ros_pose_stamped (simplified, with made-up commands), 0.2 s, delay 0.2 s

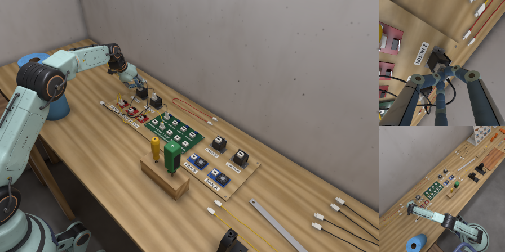R 681 234 946, 50 1 -87, 87 -1 50, 4, tips 0 -1 143, 15 5 145, -13 4 145. Base. Camera 61 -661 1679, 55 48 -69, 68 -73 4
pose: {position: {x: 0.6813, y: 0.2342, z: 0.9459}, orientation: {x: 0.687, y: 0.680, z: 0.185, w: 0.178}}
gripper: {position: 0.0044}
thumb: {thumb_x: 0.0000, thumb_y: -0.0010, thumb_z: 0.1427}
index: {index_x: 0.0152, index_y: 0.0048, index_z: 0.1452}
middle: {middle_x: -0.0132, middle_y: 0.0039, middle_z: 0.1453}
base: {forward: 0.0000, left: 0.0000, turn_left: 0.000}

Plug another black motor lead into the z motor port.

pose: {position: {x: 0.6818, y: 0.2345, z: 0.9379}, orientation: {x: 0.687, y: 0.680, z: 0.184, w: 0.177}}
gripper: {position: 0.0000}
thumb: {thumb_x: 0.0000, thumb_y: 0.0086, thumb_z: 0.1367}
index: {index_x: -0.0067, index_y: -0.0033, index_z: 0.1324}
middle: {middle_x: 0.0079, middle_y: -0.0051, middle_z: 0.1323}
base: {forward: 0.0001, left: -0.0001, turn_left: 0.000}
